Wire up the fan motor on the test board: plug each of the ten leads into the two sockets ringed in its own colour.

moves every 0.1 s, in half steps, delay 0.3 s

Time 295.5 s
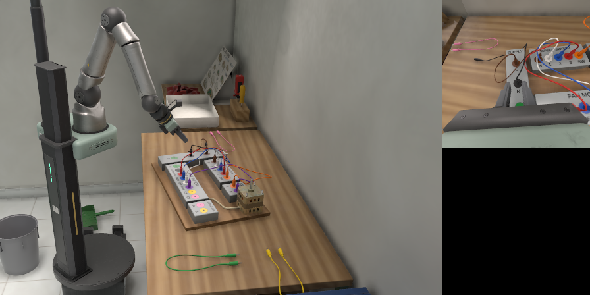C526 R471701691559577524536503407023e394583709

R533504558542530540500
R534510563541534544500
R532514562539534547500
R531520558536534549500
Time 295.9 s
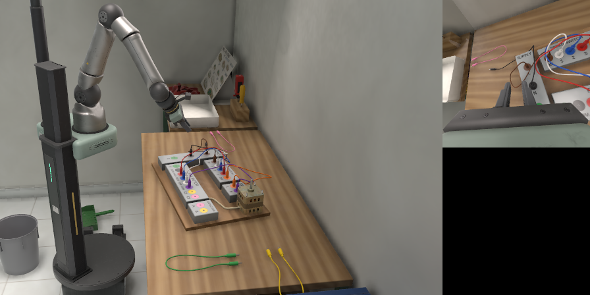C526 R475694700548581535517531406023e394582713

R529528554534534550500
R526536551532532552503
R524542547527532553500
R523546544523532555500
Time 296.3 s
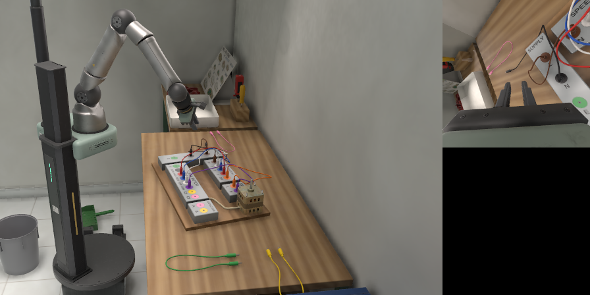C526 R482697714529582549479556420023e406588715

R523546544521532556500
R523548544518530560500
R521548544514528559500
R521544542510526559500
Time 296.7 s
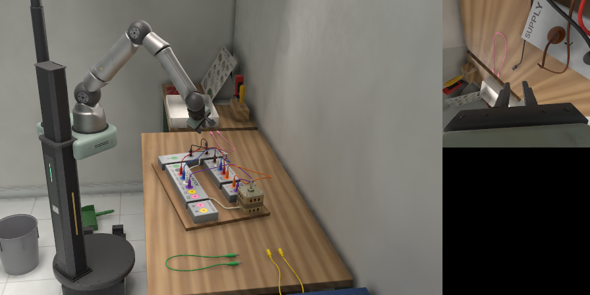C526 R488706724510578562438553442026e422599717

R518536536507522552500
R515532529505518541500
R511522520503514529500
R506514511501508518500
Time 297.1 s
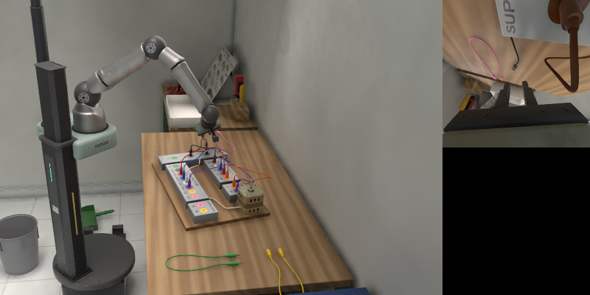C526 R492716734489571570410523463026e437615720

hold
R500502502
R500500502500500500500
hold
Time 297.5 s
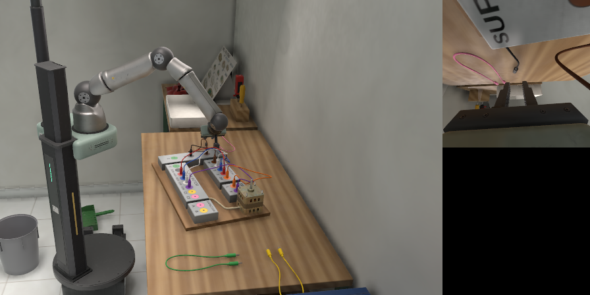C526 R495722739480565573404500473026e443625721

hold
hold
hold
R500500498
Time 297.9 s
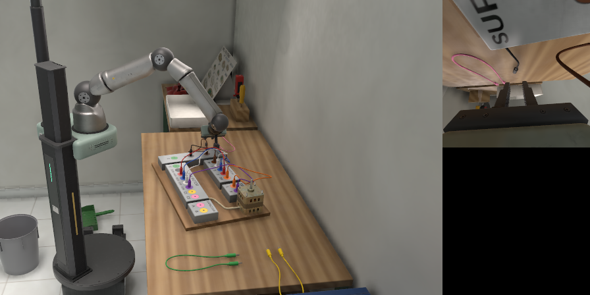C526 R495722739479565573404499473026e443625721

hold
R500500498
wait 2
R499508506
R496520513
R494534521
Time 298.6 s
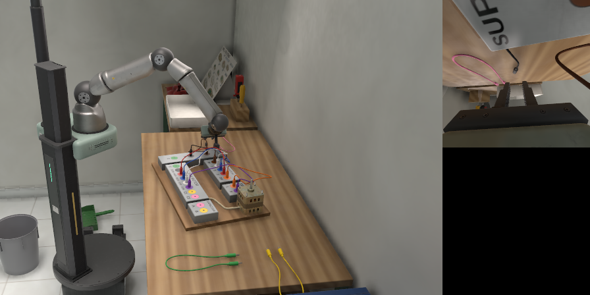C526 R495722739479565573404500473026e443625721

R493544527
R491548529
R492544523
R496530513
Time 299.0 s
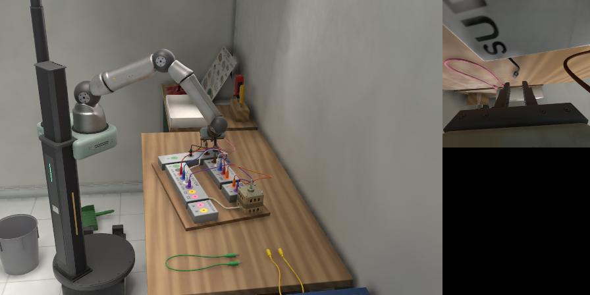C526 R494727742479565573404500473026e444627722

R499516506
R499512504
hold
hold
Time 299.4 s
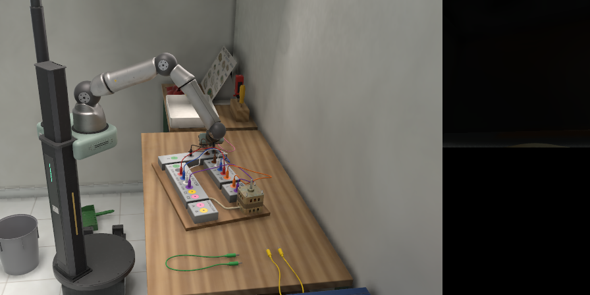C526 R493735746480565573404500473026e446631723

R499512504500500502475
hold
R497512504498500502500
hold
hold
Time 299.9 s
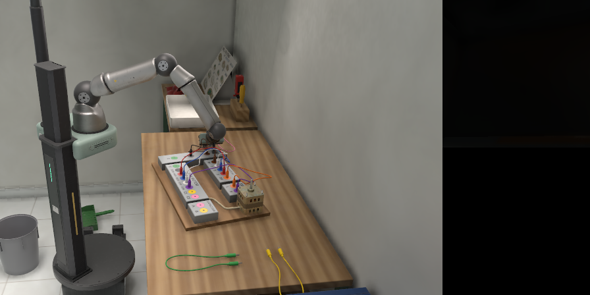C526 R493735747480564574404500473012e446632723

hold
R495500503
R496486501498500500500
R501462492499498492500
R510444475499494484500
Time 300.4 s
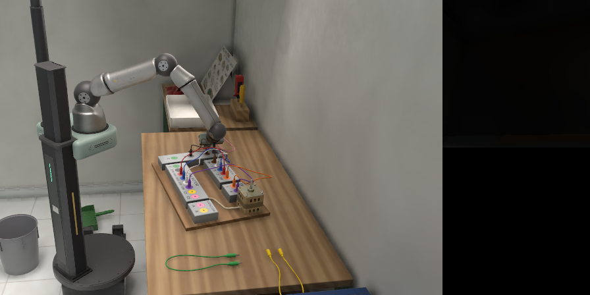C526 R493735747480564574404500474011e446632723

R518432456498490473500
R524424443496486465500
R529424428494482454500
R535430417493478448500
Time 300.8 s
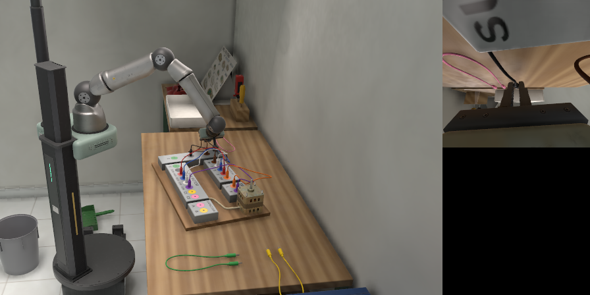C526 R494726743483567572405508470011e443625723

R536432411489474445500
R536434411485474445500
R532436410483474446500
R528440405480472448500
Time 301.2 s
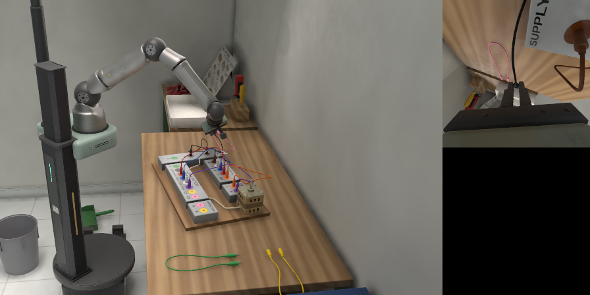C526 R501709726498574568419539456011e436614717

R516450403478472450500
R503462401476472451500
R487478396474472453500
R475488394469470454500
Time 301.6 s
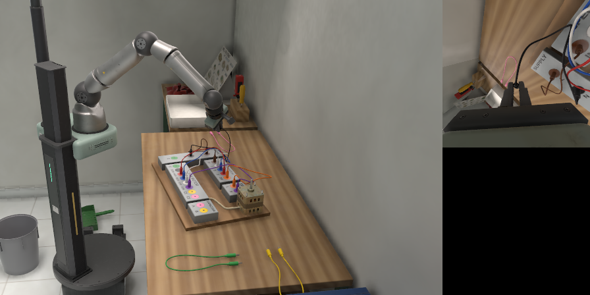C526 R508696706517579558452558435011e428606709

R461496398467470456500
R447502408465470457500
R434508422462470459500
R422510436462470461500
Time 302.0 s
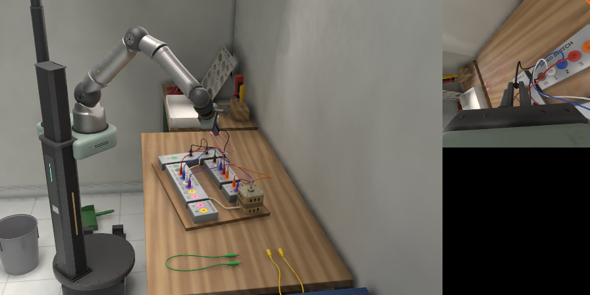C526 R504691683535582546489553416011e420600702

R411518450463472465500
R409528462464476472500
R416544469469480479500
R427556475476486484500
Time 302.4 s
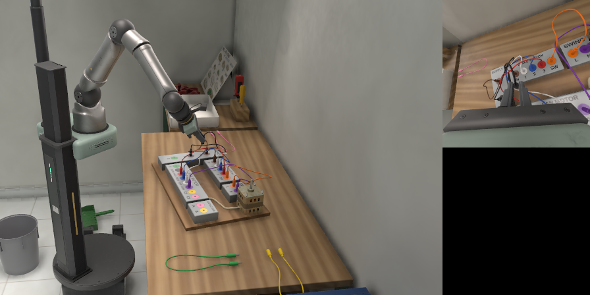C526 R488693666551579533522525406011e407593696

R446560483486492489500
R463558490
R479546494498498500500
R489530496
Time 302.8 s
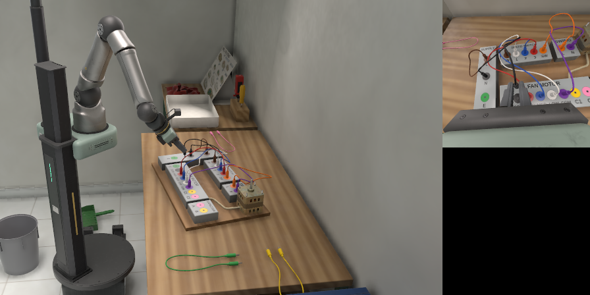C526 R471703660560577524535501407011e397589691

R496514499
hold
hold
hold
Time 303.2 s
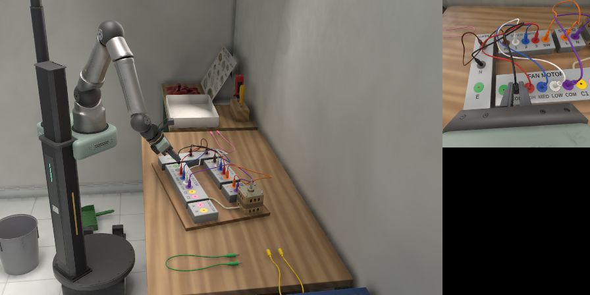C526 R466712659560577523537500407011e398593685

hold
R498510502
R493520503
R496524501
R498520500
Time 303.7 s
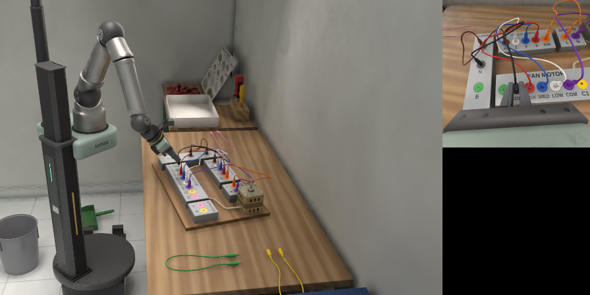C526 R467712659560577523537500407011e398593685

R500510500
hold
hold
hold
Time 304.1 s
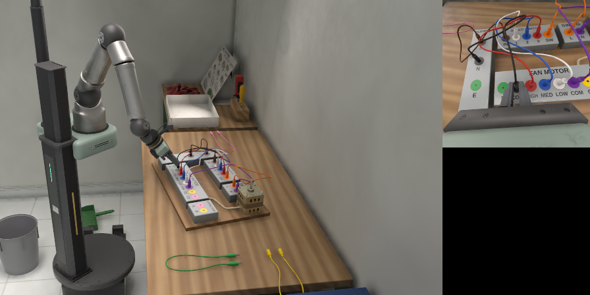C526 R466717659560576524537500407011e400595682

R500500500500500502500
R502500500497500506500
R502500500494500511500
R504500501494500513500
R504500501496500511500
hold
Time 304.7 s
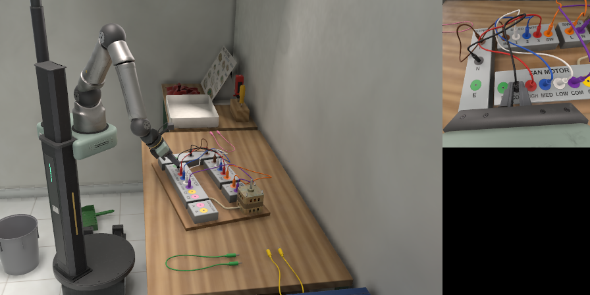C526 R466717659559578523537500407011e400595683

R502500500500500502500
hold
hold
R500506500
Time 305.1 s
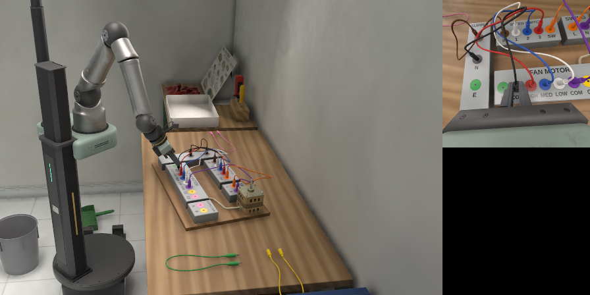C526 R466717659552583520537500407011e402594687

R500512500
R500518500
R500524500
R500524500
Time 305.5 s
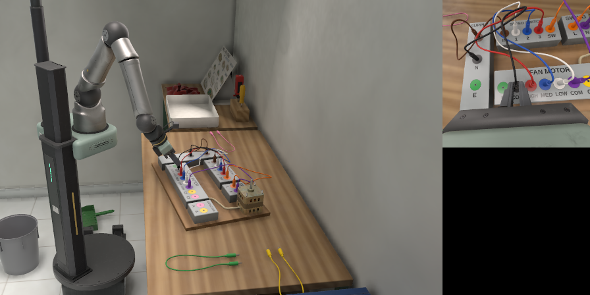C526 R466717659552583520537500407011e402594687

R500528500
hold
R500516500
R500506500
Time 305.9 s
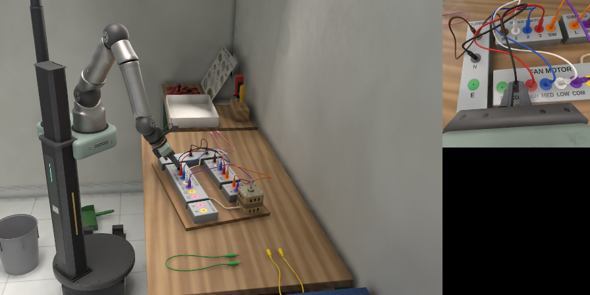C526 R467719659553582521537500407011e403595685

R500496500
R500492500
hold
hold
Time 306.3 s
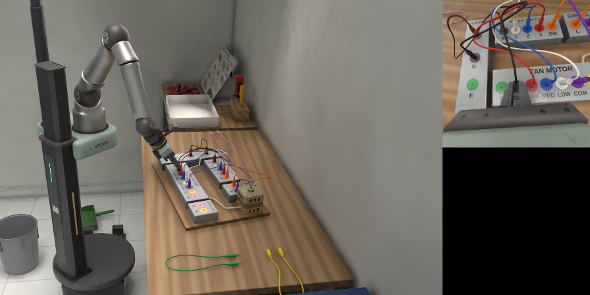C526 R467720659553582521537500407011e403596685

R500496500500500498512
R500498500
R498502500500500500500
R498502500
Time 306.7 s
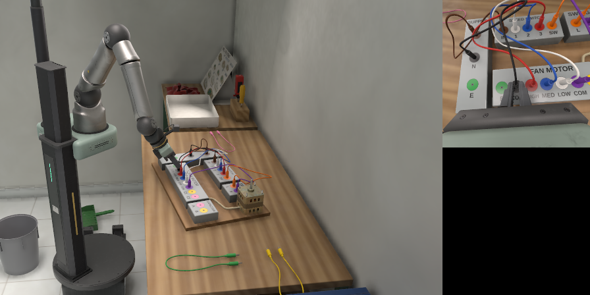C526 R467720659551583520537500407011e403596686

R492490499
R487476496
R481452495
R479428492
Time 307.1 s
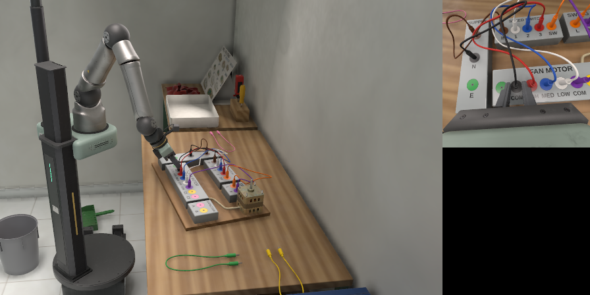C526 R467719659552583520537500407023e403595685

R481404493
R485392493
R490398496
R494414499
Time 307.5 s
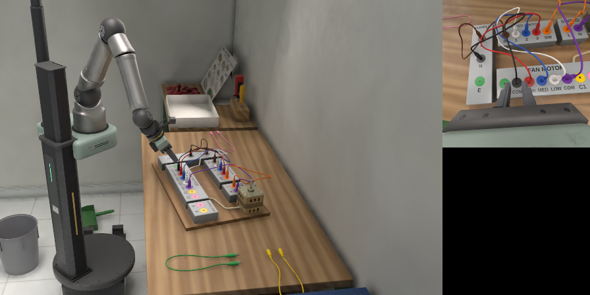C526 R463709658552583520537500407023e397590691

R498438500
R500462500
R500484498
hold
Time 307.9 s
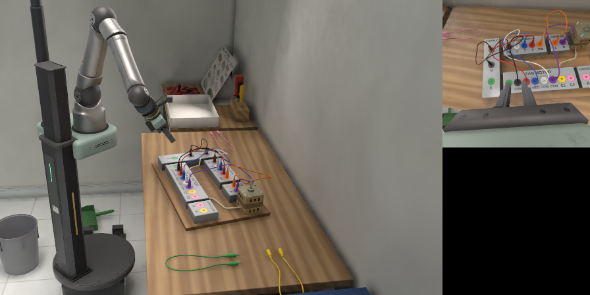C526 R460687657552583520537500407023e387582701

R500500500
hold
B499499500
B497497500
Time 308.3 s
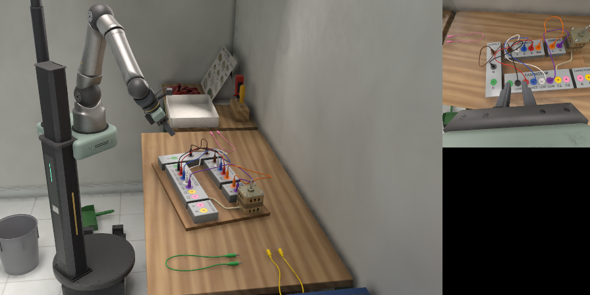C526 R460682657552583520537500407023e385580703

B493492500
B488485500
B482479500
B476473500
B472468500
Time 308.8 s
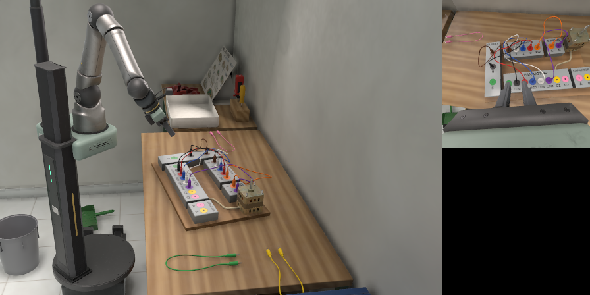C526 R460682656552583520537500407023e385580701

B469464500
B466460500
B462456500
R500500498 B459453500
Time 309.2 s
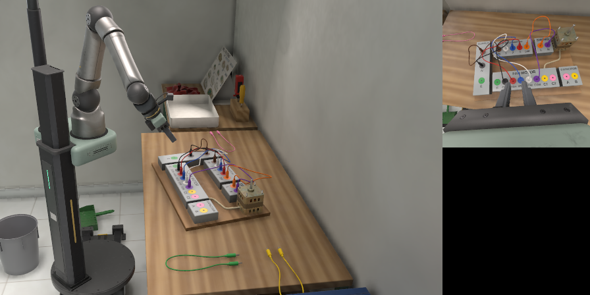C526 R463682640552583520537500407023e388580686

B457450499
B456449499
B455448500
B455447500
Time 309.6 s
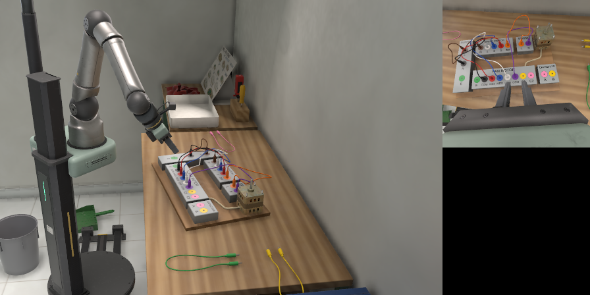C526 R468682615552583520537500407023e392580661

B456448500
B457449500
B458451500
B460454500
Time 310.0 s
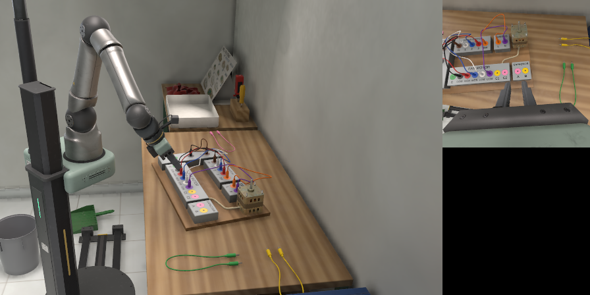C526 R473682585552583520537500407023e398580631

B463457500
B466460500
B469464500
B474470500
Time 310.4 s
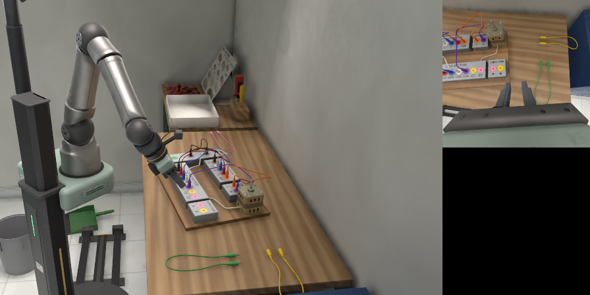C526 R478682556552583520537500407023e403580603

B479475500
B483480500
B488486500
B493492500
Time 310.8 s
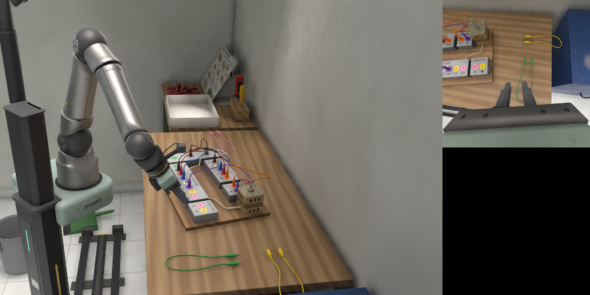C526 R482682535552583520537500407023e407580582

hold
hold
hold
hold
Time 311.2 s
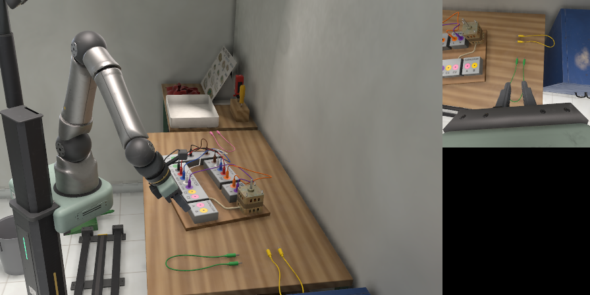C526 R483682527552583520537500407023e408580573

hold
R504502501504506501500
R508504501508516501500
R514508500514526502500
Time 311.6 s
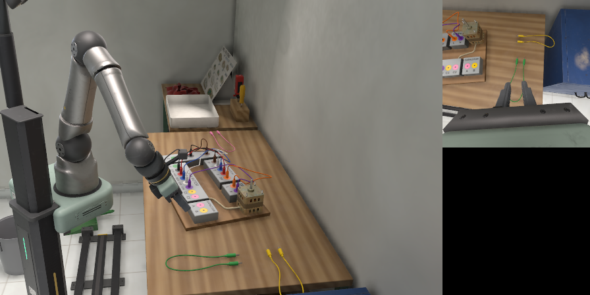C526 R483682527552583520537500407023e408580573

R520510503519538505500
R526514502527548507500
R530516505534556506500
R532518503536560504500
